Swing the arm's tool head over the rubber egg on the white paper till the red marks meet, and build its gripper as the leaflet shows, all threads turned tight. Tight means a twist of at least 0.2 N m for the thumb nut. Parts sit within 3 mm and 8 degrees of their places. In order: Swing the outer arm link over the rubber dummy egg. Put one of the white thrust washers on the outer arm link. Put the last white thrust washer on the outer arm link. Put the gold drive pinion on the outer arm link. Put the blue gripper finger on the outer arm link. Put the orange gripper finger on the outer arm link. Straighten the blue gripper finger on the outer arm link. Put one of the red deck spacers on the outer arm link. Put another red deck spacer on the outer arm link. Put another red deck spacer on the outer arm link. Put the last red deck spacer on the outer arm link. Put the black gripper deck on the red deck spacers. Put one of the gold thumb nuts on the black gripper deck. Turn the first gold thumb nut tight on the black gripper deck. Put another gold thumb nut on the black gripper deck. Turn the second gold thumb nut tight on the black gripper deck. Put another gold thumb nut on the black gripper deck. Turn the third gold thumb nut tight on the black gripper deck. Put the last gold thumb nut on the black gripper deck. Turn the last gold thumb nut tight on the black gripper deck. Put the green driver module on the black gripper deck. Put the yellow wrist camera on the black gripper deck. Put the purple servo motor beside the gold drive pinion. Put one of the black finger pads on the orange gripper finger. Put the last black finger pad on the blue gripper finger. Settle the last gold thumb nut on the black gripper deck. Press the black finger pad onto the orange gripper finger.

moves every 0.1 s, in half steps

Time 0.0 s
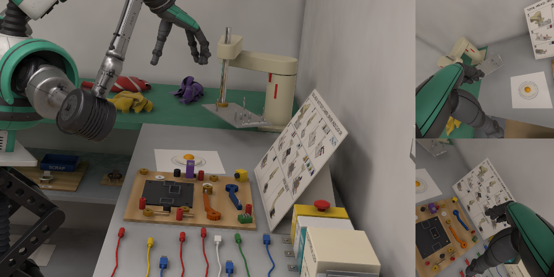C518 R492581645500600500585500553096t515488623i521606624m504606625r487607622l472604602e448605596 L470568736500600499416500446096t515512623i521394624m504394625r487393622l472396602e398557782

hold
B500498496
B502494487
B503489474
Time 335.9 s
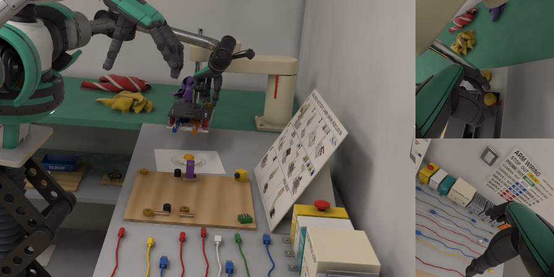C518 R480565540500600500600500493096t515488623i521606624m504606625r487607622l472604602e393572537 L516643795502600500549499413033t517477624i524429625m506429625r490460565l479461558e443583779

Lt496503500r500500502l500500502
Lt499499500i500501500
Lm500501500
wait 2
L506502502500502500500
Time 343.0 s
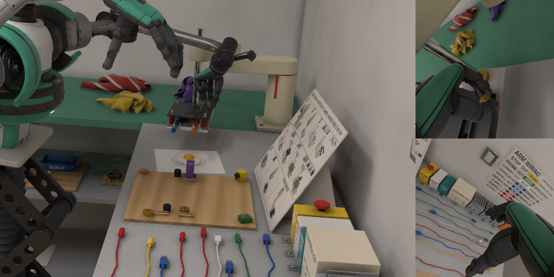C518 R480564541500600500600500493096t515488623i521606624m504606625r487607622l472604602e393572537 L517645796501600500551499414009t520465623i523444624m506437625r490457556l478458551e445584778

hold
hold
L497496497500500500500t490479491i499506498
hold
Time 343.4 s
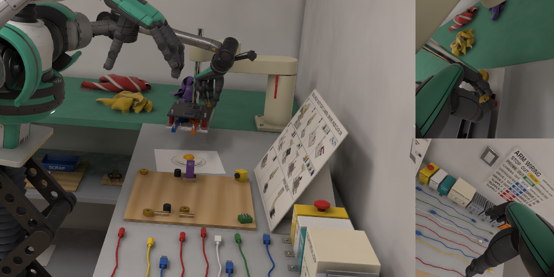C518 R481565541500600500600500493096t515488623i521606624m504606625r487607622l472604602e393572537 L517645797502600500551499414008t519464623i523445624m507437626r489457556l478458551e445584778

hold
L494498498t491479491i499503499m498517492
Lt493481491i500502499
Lt495490497i500501500m500508497
Lt501500500i500499500m501500500
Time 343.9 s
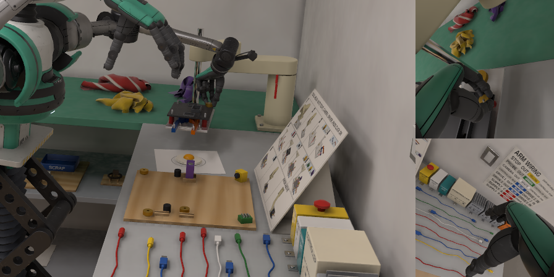C518 R481565541500600500600500493096t515488623i521606624m504606625r487607622l472604602e393572537 L518645797502600500550499414007t517464623i523448623m505436626r489457556l478458551e445584778

Lt500501500i500498500m501499500
Lt500501500i500498500m501499500
Lt499502499i500497500m501498499
Lt499503500i500496501m501497500
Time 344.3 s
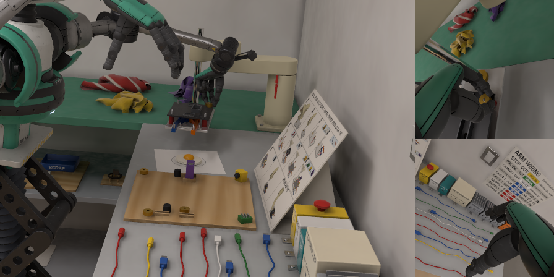C518 R481565540500600500600500493096t515488623i521606624m504606625r487607622l472604602e393572537 L518644796502600500550499414013t519467623i523445623m507433626r489457556l478458551e445584778

Lt497510500i501485501m500492499r500501502l500501501
Lt497510501i501482502m499494500r500502506l501502505
Li500484501m499498500r500502504l500502504
Lt499503501i500495501r500502507l501501506
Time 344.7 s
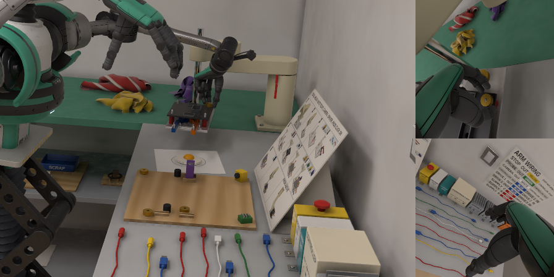C518 R480565540500600500600500493096t515488623i521606624m504606625r487607622l472604602e393572537 L517644796502600500551499414034t516477624i524427625m507428626r490459560l478460555e445584778

Li500501501
Lt499500500i500503500r500501505l501500504
hold
hold
L498498499
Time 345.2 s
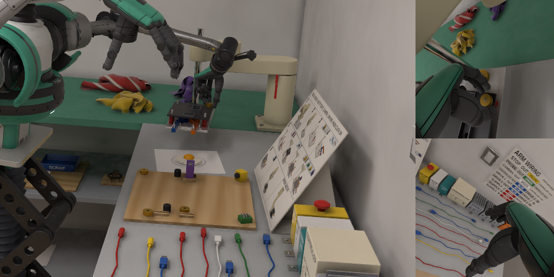C518 R480565540500600500600500493096t515488623i521606624m504606625r487607622l472604602e393572537 L517644796501600500551499414033t515477624i524430625m507429626r490460566l479461559e445584778

L495500496
L492500493
L493500496
L497500497
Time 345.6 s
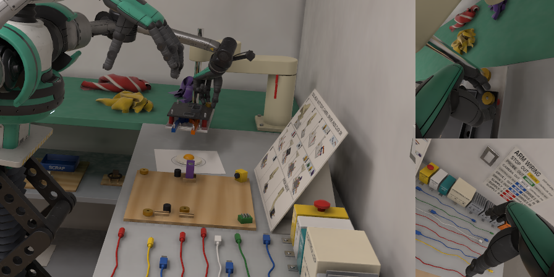C518 R480565540500600500600500493096t515488623i521606624m504606625r487607622l472604602e393572537 L516644795501600500551499414033t515477624i524430625m507429626r490460566l479460559e444584779

hold
hold
L502500501
L505498504
hold
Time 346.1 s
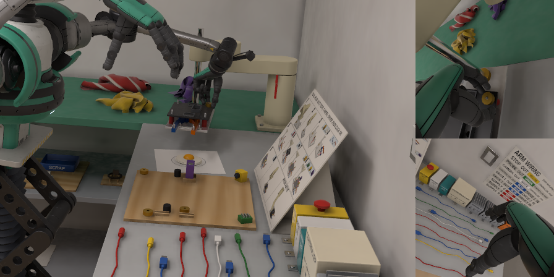C518 R480565540500600500600500493096t515488623i521606624m504606625r487607622l472604602e393572537 L516644796501600500551499414033t515477624i524430625m507429626r490460566l479460559e444584779

hold
hold
L499500502t500495500i500504500m500507499
Lt500490500i500510500m500512499
Lt500489500i500511500m500512499
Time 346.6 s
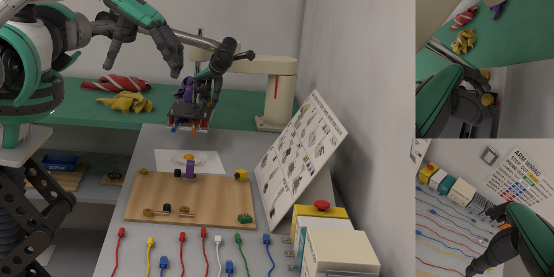C518 R480565540500600500600500493096t515488623i521606624m504606625r487607622l472604602e393572537 L516644796501600500551499414024t515473624i524433625m507435625r490460566l479460559e444584779

Lt500498500i500501500m500501500
Lt501488496i499502498m499505497r500499498l500500499
Lt502477491i498506497m499510495r500500497l500500497
Lt503472488i498511496m499513493l501500497
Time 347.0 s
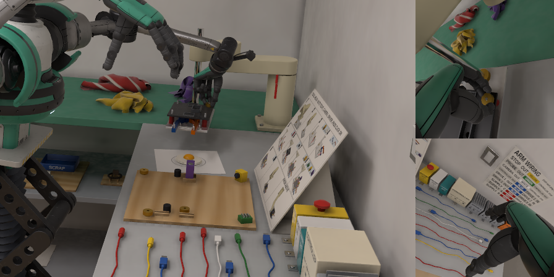C518 R480565540500600500600500493096t515488623i521606624m504606625r487607622l472604602e393572537 L516644796501600500551499414017t515469624i523439624m506436625r490460564l478460558e444584779

Lm499514494r500500497
Lt503473489i499511496m499517493r500500497l501499498
Ll500500498
Lr500500497l500500498
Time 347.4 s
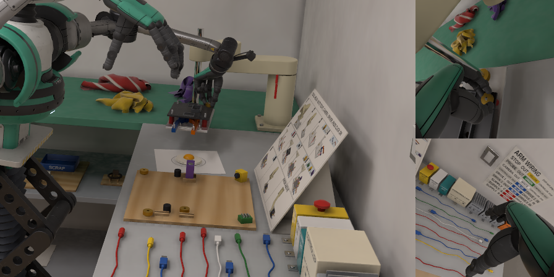C518 R480565540500600500600500493096t515488623i521606624m504606625r487607622l472604602e393572537 L516645796501600500551500414015t515468624i523440624m506437625r490460561l479460555e444585778

Li498510497m500516493l500500498
hold
Lt501485496i499505499m500508497
Lt500499500i501500500m499500500r500500501l500500501
Lt500501500i501499500m499499500
Lt500501500i500498500m499498500
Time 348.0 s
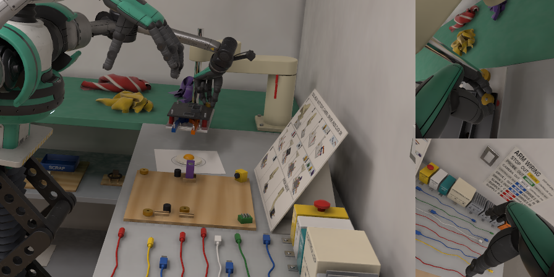C518 R480565540500600500600500493096t515488623i521606624m504606625r487607622l472604602e393572537 L516644796501600500551499414018t515471624i524439624m506436625r490460560l478460554e444584779

Lt500501500i500498500m500498500
Lt500502500i500497500m500497500
Lt500506500i500493501m500495500r500500502l500500502
Lm501496500r500499504l501501504
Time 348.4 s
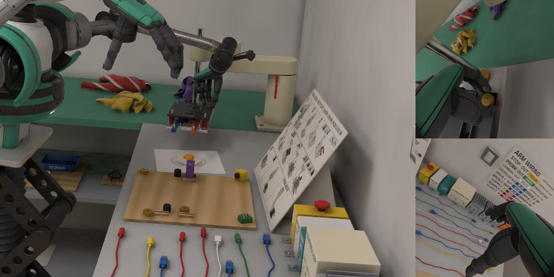C518 R480565540500600500600500493096t515488623i521606624m504606625r487607622l472604602e393572537 L516644796501600500551499414027t515475624i524434625m505432625r490460561l478460555e444584779

Lt500504500i500495501m501497500
Lt500501500i500497500r500499503
L498498499r500500502l500500502
L496498499
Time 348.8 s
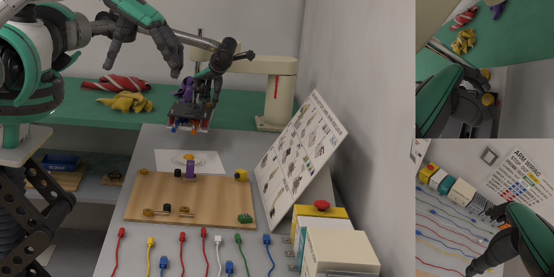C518 R480565540500600500600500493096t515488623i521606624m504606625r487607622l472604602e393572537 L516644796501600500551499414032t515477624i524430625m506430625r490459565l479461559e444584779

hold
Lr500500501
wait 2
Lt500494500i500505500m500506500
L500500497t500489500i500510500m500511500
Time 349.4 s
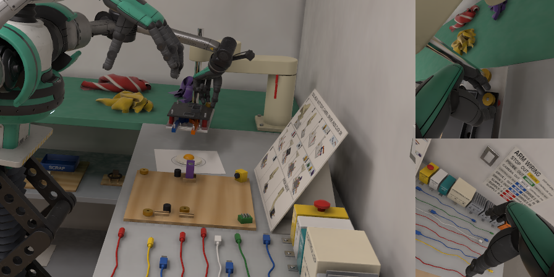C518 R480565540500600500600500493096t515488623i521606624m504606625r487607622l472604602e393572537 L516644796501600500551499414027t515475624i524432625m506432626r490459566l478461559e444584779

Lt500488500i500511500m500511500
Lt500496499i500501500m500502499
Lt501487495i499504498m500505496r500500498l501500498
Lt502476490i498509496m499510494r500500497
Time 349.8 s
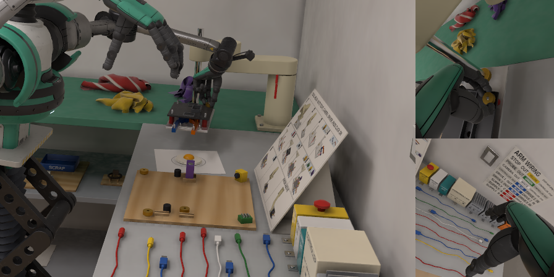C518 R480565540500600500600500493096t515488623i521606624m504606625r487607622l472604602e393572537 L516644795501600500551499414017t515469624i524437625m506437625r490459565l479461559e444584779

L500500500500502500500t503472488i498513495m499513493l501500497
L499498502500512500500t503472488i498513495m499514494r500500497
L499498502500522500500t503473489i498514495r500500497l501500498
L499498502500528500500l500500498
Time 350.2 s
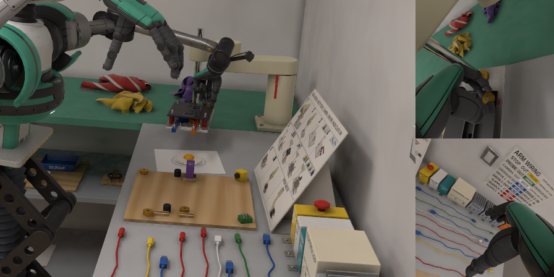C518 R480565540500600500600500493096t515488623i521606624m504606625r487607622l472604602e393572537 L516645795501600500541500409015t517468624i524438625m505438624r490460562l479461556e442584780

L499498502500528500500t501473489r500500497l500500498
L500498503500524500500
L502498501500520500500r500499497l500499498
L500498500500518500500
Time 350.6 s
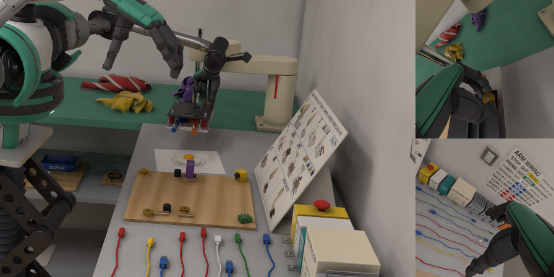C518 R480565540500600500600500493096t515488623i521606624m504606625r487607622l472604602e393572537 L515645795501600500526500403015t519468624i524438625m505439624r490459559l479460553e438584783

L500498500500518500500t497472489m500511495r500499498l500499498
L500498500500518500500
L500498500500516500500t495472488r499499498l500499498
L500498500500516500500
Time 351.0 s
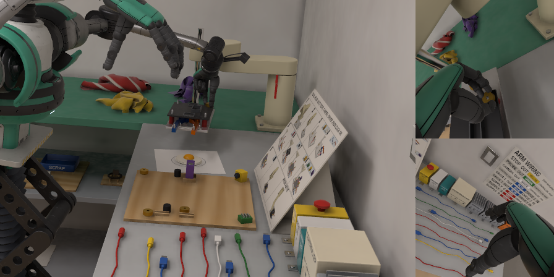C518 R480565540500600500600500493096t515488623i521606624m504606625r487607622l472604602e393572537 L516644795501600500514500401014t520468624i524438625m505439624r490458557l478459551e435585784

L499498502500516500500
L499498502500514500500t494473488r500499499
L499498502500510500500
L498498499500508500500t492473488m501511495
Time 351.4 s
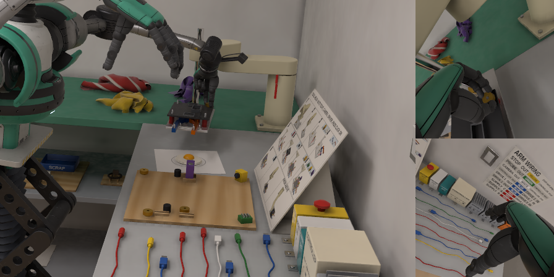C518 R480565540500600500600500493096t515488623i521606624m504606625r487607622l472604602e393572537 L516644795501600500506500400014t520468624i524437625m505439624r490457556l478459551e433585785

L498498499500506500500
L500498500500506500500
L500498500500508500500t490473488
L498498499500498500500
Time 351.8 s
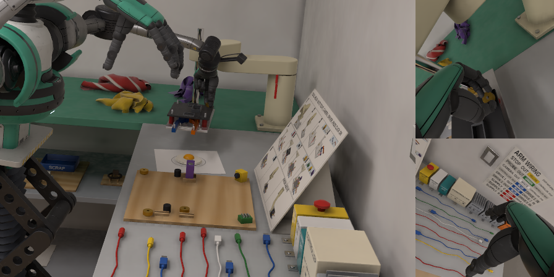C518 R480565540500600500600500493096t515488623i521606624m504606625r487607622l472604602e393572537 L516644795501600500503500400014t520468624i524437625m505439625r490457556l478459551e432585786

hold
Lt489473488
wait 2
Lt495486495i499508497m500507497
Lt499499500i500501500m500501500
Lt500501500i500499500m500499500
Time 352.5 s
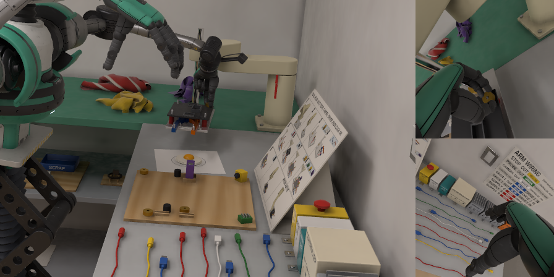C518 R480565540500600500600500493096t515488623i521606624m504606625r487607622l472604602e393572537 L515644795500600500506500400016t521468624i524436625m505439625r490457556l478459551e433585785

Lt499501500i500499500m500498500
L500500500t498502500i500498500m500498500
Lt499502500i500498500m500497500
Lt497507500i500494500m500493500r500502502l500501502
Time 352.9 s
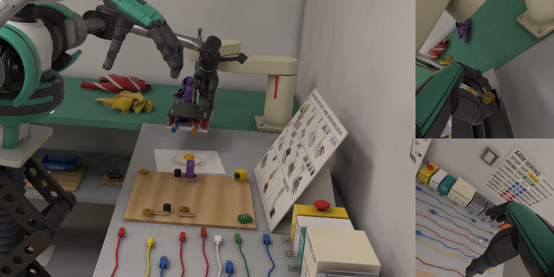C518 R480565540500600500600500493096t515488623i521606624m504606625r487607622l472604602e393572537 L515644795501600500505500400021t520471624i524434625m505436625r490457556l478459551e433585785

Lt496507500r500502506l500502505
Lt496505500i499497500m501496500r500501505l500501504
Lt497502500r500501503l501502503
Lr500500502l501501504
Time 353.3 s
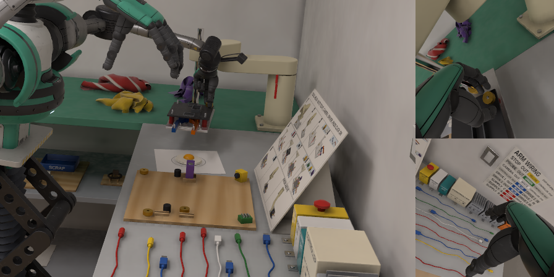C518 R480565540500600500600500493096t515488623i521606624m504606625r487607622l472604602e393572537 L515644795501600500505500400032t516477624i524429625m506430625r490459561l478460555e433585785

Lr500500502
Lr500500502l500499503
Lr500500502l500500502
Lr500500502l500500501
L500488500t499503500i500497500m500496500r500500502
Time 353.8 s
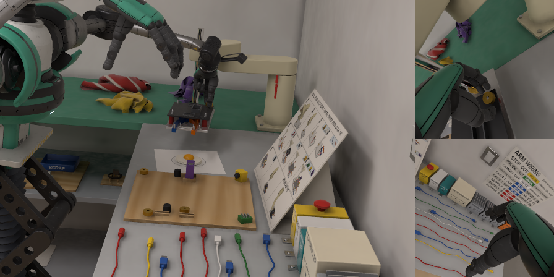C518 R480565540500600500600500493096t515488623i521606624m504606625r487607622l472604602e393572537 L515644795501600500505500400033t516477624i523429625m506430625r490460564l478461559e433585785

L500466500r500500502
L497454495500502500500
L490456481500504500500
L481468460500508500500i500499500
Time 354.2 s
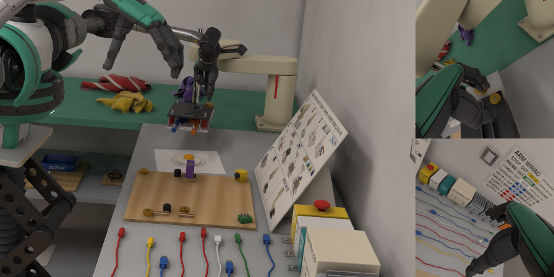C518 R480565540500600500600500493096t515488623i521606624m504606625r487607622l472604602e393572537 L515637794501600500504500400039t515480624i523427625m506426625r490460566l478461559e431584786

L469482434500514500500
L459492415500518500500
L453494404500520500500
L451496400499520502500
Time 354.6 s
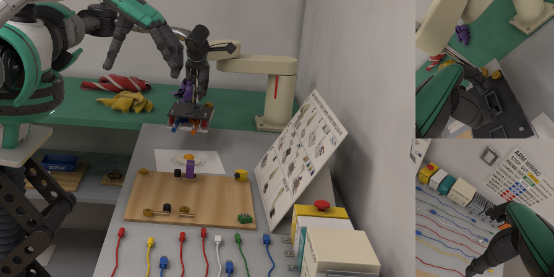C518 R480565540500600500600500493096t515488623i521606624m504606625r487607622l472604602e393572537 L507634777502600501491501400039t515480624i523426625m506426625r490460566l478461559e427584788

L451500400499520502500
L454506400499520502500
L454512400499520502500
L454520400499520502500e522492493
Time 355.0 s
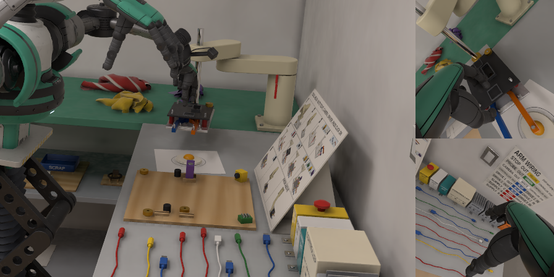C518 R480565540500600500600500493096t515488623i521606624m504606625r487607622l472604602e393572537 L497635756502600501477501403039t515480624i523426625m506426625r490460566l478461559e427585788

L453526402499520502500
L454532403499520502500
L454538406499518502500
L456544410499518502500
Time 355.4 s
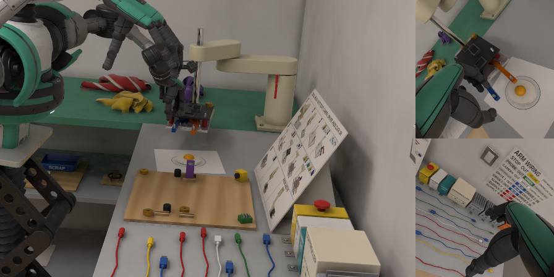C518 R480565540500600500600500493096t515488623i521606624m504606625r487607622l472604602e393572537 L488641736501600501463501407039t515480624i523426625m506426625r490460566l478461559e435584784

L458548411499518502500
L458550411499516502500e569506454
L458552411499516502500e576496439
L459550415499518502500e577484426
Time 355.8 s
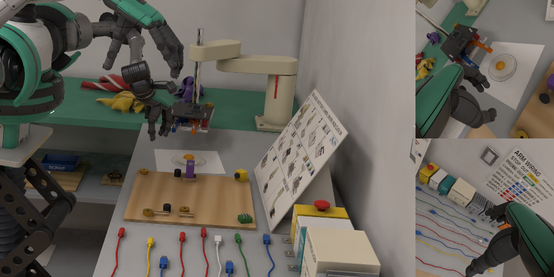C518 R480565540500600500600500493096t515488623i521606624m504606625r487607622l472604602e393572537 L479652717501600501452501412039t515480624i523426625m506426625r490460566l478461559e450585774

L461548422499516502500e569492425
L470546440499512502500
L481542460499508502500
L492532482
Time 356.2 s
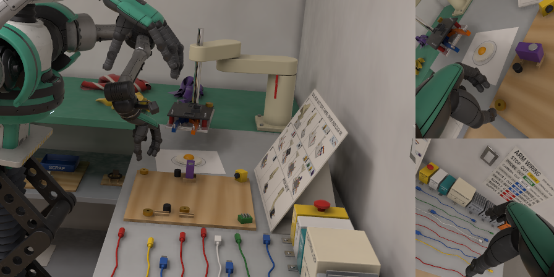C518 R480565540500600500600500493096t515488623i521606624m504606625r487607622l472604602e393572537 L473662703501600501444501417039t515480624i523426625m506426625r490460566l478461559e462586761

L497516495
hold
hold
hold
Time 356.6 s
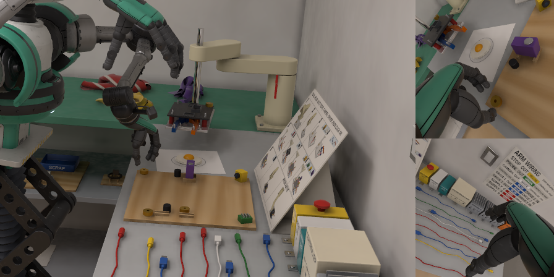C518 R480565540500600500600500493096t515488623i521606624m504606625r487607622l472604602e393572537 L472664702500600500444501417039t515480624i523426625m506426625r490460566l478461559e462587760

L500514500
L500530500
L500536500
L500530500
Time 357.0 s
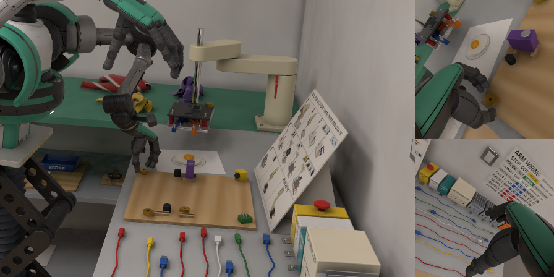C518 R480565540500600500600500493096t515488623i521606624m504606625r487607622l472604602e393572537 L472670702500600500444500417039t515480624i523426625m506426625r490460566l478461559e463590758

L500518500
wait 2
Lt500498500i500502500m500502500
Lt500496500i500504500m500504500
Lt500496500i500504500m500504500
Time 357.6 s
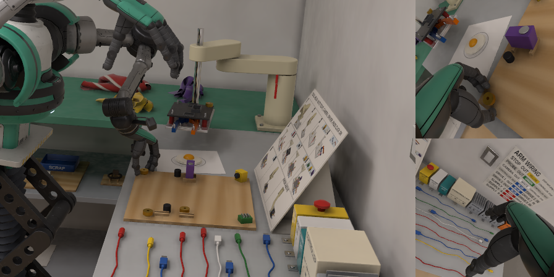C518 R480565540500600500600500493096t515488623i521606624m504606625r487607622l472604602e393572537 L472672702500600500444500417036t515479624i523428625m506428625r490460566l478461559e463591758

Lt500496500i500504500m500504500
Lt500497500i500504500m500504500
Lt500497500i500504500m500504500
Lt500497500i500504500m500504500
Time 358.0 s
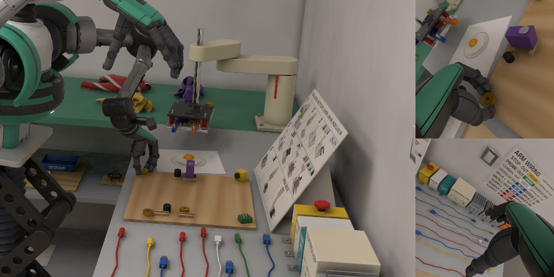C518 R480565540500600500600500493096t515488623i521606624m504606625r487607622l472604602e393572537 L472672702500600500444500417027t515475624i523433625m506433625r490460566l478461559e463591758

Lt500497500i500504500m500504500
Lt500496500i500504500m500504500
Lt500496500i500504500m500504500
Lt500501500i500504500m500504500
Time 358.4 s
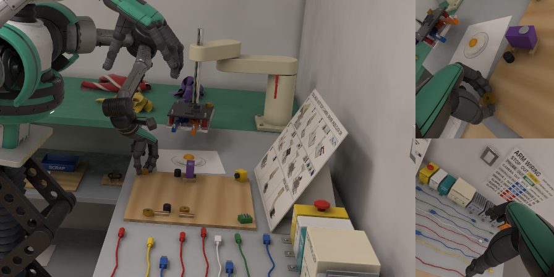C518 R480565540500600500600500493096t515488623i521606624m504606625r487607622l472604602e393572537 L472672702500600500444500417020t515472624i524437625m506438625r490460566l478461559e463591758

Li500499500m500505500
Li500499500m500505500
Lt500497500i500501500m500500499
Lt501492499i500505499m500500499r500500499
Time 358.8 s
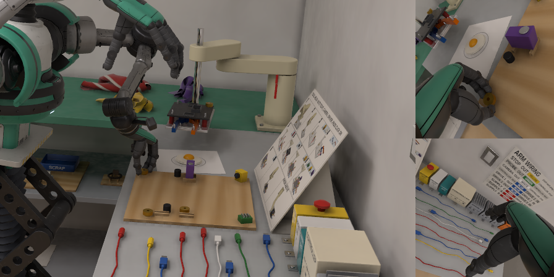C518 R480565540500600500600500493096t515488623i521606624m504606625r487607622l472604602e393572537 L472672702500600500444500417020t515474624i524436626m506441625r490460566l478461559e463591758

Lm500500499r500500497l501500497
Lm500502499
L499496502t500492498i499505499m500504499r500500497
L500478506500498500500t501491498r500500497l501499497
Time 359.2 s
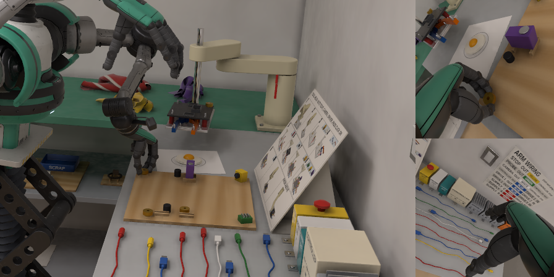C518 R480565540500600500600500493096t515488623i521606624m504606625r487607622l472604602e393572537 L472671702500600500444500417017t515471624i524438626m507440625r490460563l479461557e463591758

L503456515500496500500i499506499m499504499
L510446540501488498500t501490497i499506498r500500497
L516446567501478498500m500504498r500500497l500500498
L522446582500472500500t501489497i499507498m500504498l500500498
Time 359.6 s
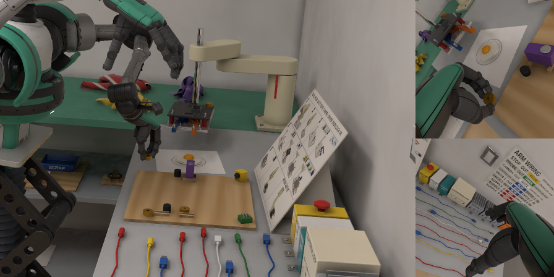C518 R480565540500600500600500493096t515488623i521606624m504606625r487607622l472604602e393572537 L474661710501600501451501413016t515471624i524438626m506441625r490460560l479460554e457586767

L524444589500470500500t501488497m500505498r500499497
L523444590500470500500t502487497i498508498l500499499
L523444590500470500500l500499499
L523446590503470500500r499499499
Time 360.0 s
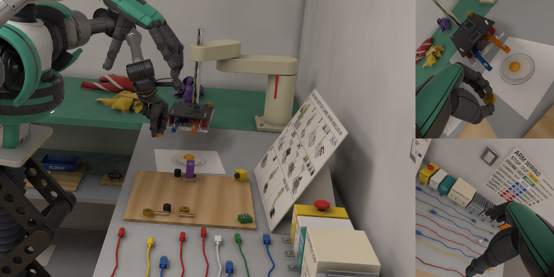C518 R480565540500600500600500493096t515488623i521606624m504606625r487607622l472604602e393572537 L479649730501600500472500404016t515470624i524438626m506441625r490459557l479460552e440582781

L523452593503470500500i499508497l500499499
L522456598501468498500
L520462599500468500500r500498499
L518468602500468500500
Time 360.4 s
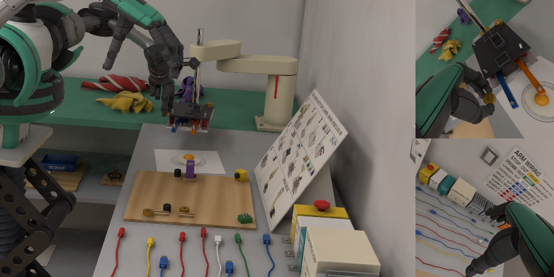C518 R480565540500600500600500493096t515488623i521606624m504606625r487607622l472604602e393572537 L483640750501600500494500400016t515471624i524438626m506441625r490458556l478459551e426583788

L518474605503468500500
L518482605503468500500
L517488607501468498500
L514494607501466498500
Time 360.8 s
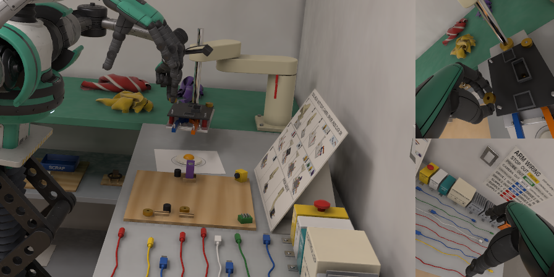C518 R480565540500600500600500493096t515488623i521606624m504606625r487607622l472604602e393572537 L487636773501600499518499402016t515471624i524438625m506441625r490457556l478459551e418586791

L514498607503466500500
L513502601503468500500
L511504589501472498500
L509514560501482498500
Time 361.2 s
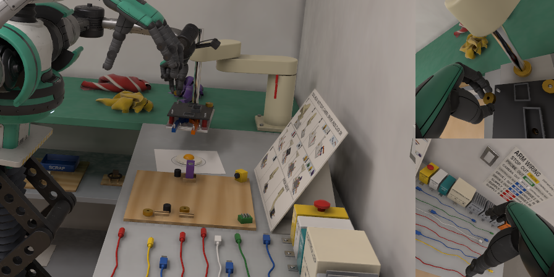C518 R480565540500600500600500493096t515488623i521606624m504606625r487607622l472604602e393572537 L489636794501600499540499409016t515471624i524438625m506441625r490457556l478459551e416586791

L505522534503492500500
L502516513
hold
L501500498
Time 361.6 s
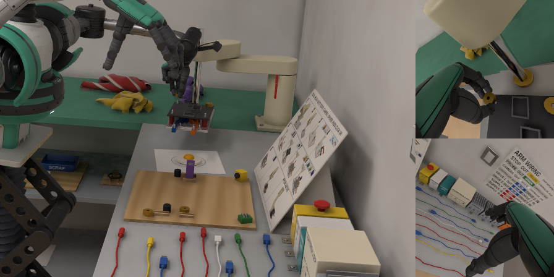C518 R480565540500600500600500493096t515488623i521606624m504606625r487607622l472604602e393572537 L489639798501600500544500410016t515471624i524438625m506441625r490457556l478459551e417586791

hold
L500500500
L498502499
L498504499498498499500
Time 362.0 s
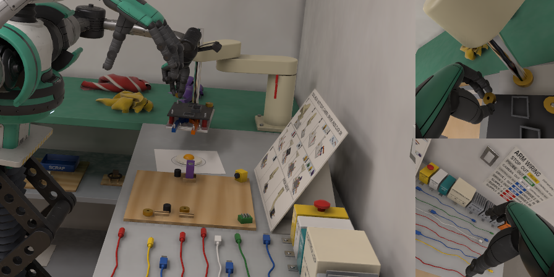C518 R480565540500600500600500493096t515488623i521606624m504606625r487607622l472604602e393572537 L489640798501600501544500410016t515471624i524438625m506441625r490457556l478459551e417587791

L498504499
L498504499
L498504499
L500506500
